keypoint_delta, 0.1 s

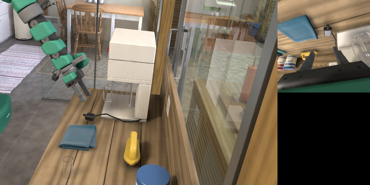R -175 586 1150, 58 80 -15, 12 10 99, 62. Camera 1579, 4 43 90, 100 -10 0

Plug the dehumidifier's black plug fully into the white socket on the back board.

R505531518494506501507495499
